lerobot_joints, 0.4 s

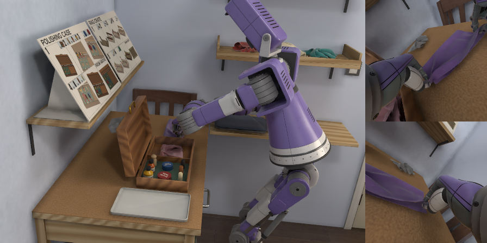R joints 20 41 -16 101 2 -26 40, 535 -289 29, 49 2 -87, 87 5 49, 0, tips 15 42 122, 17 54 125, 7 45 63, -10 43 56. L joints 79 11 -93 94 15 -80 89, 485 -75 27, 9 0 -100, -100 4 -9, 0, tips 15 -41 123, 17 -54 124, 6 -45 62, -10 -43 56. Torso joints 464. Base. Camera -147 1474 826, 34 -85 -39, -92 -39 5
{"right_j1.pos": 20.2, "right_j2.pos": 40.8, "right_j3.pos": -15.9, "right_j4.pos": 101.2, "right_j5.pos": 1.8, "right_j6.pos": -25.8, "right_j7.pos": 40.3, "right_grip.pos": 0, "right_thumb_x.pos": 15.4, "right_thumb_y.pos": 41.8, "right_thumb_z.pos": 122.3, "right_index_x.pos": 16.6, "right_index_y.pos": 53.8, "right_index_z.pos": 124.6, "right_middle_x.pos": 6.8, "right_middle_y.pos": 44.7, "right_middle_z.pos": 63.0, "right_ring_x.pos": -10.1, "right_ring_y.pos": 42.8, "right_ring_z.pos": 55.8, "left_j1.pos": 79.3, "left_j2.pos": 11.4, "left_j3.pos": -92.9, "left_j4.pos": 93.6, "left_j5.pos": 14.7, "left_j6.pos": -80.4, "left_j7.pos": 89.1, "left_grip.pos": 0, "left_thumb_x.pos": 15.4, "left_thumb_y.pos": -40.9, "left_thumb_z.pos": 122.9, "left_index_x.pos": 16.6, "left_index_y.pos": -54.4, "left_index_z.pos": 123.9, "left_middle_x.pos": 6.3, "left_middle_y.pos": -45.2, "left_middle_z.pos": 62.5, "left_ring_x.pos": -10.1, "left_ring_y.pos": -43.0, "left_ring_z.pos": 55.6, "t1.pos": 463.6, "forward.pos": 0.0, "left.pos": 0.0, "turn_left.pos": 0.0}

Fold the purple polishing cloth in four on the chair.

{"right_j1.pos": 20.4, "right_j2.pos": 39.8, "right_j3.pos": -16.0, "right_j4.pos": 99.6, "right_j5.pos": 1.0, "right_j6.pos": -24.5, "right_j7.pos": 40.1, "right_grip.pos": 0, "right_thumb_x.pos": 16.9, "right_thumb_y.pos": 54.6, "right_thumb_z.pos": 117.5, "right_index_x.pos": 19.5, "right_index_y.pos": 37.9, "right_index_z.pos": 117.2, "right_middle_x.pos": 6.7, "right_middle_y.pos": 44.2, "right_middle_z.pos": 63.4, "right_ring_x.pos": -10.1, "right_ring_y.pos": 42.6, "right_ring_z.pos": 55.9, "left_j1.pos": 78.9, "left_j2.pos": 10.9, "left_j3.pos": -92.0, "left_j4.pos": 91.4, "left_j5.pos": 16.5, "left_j6.pos": -79.5, "left_j7.pos": 88.4, "left_grip.pos": 0, "left_thumb_x.pos": 17.1, "left_thumb_y.pos": -56.3, "left_thumb_z.pos": 116.6, "left_index_x.pos": 19.8, "left_index_y.pos": -38.9, "left_index_z.pos": 117.3, "left_middle_x.pos": 6.3, "left_middle_y.pos": -45.1, "left_middle_z.pos": 62.8, "left_ring_x.pos": -10.0, "left_ring_y.pos": -42.8, "left_ring_z.pos": 55.7, "t1.pos": 463.6, "forward.pos": 0.0, "left.pos": -0.1, "turn_left.pos": 0.0}
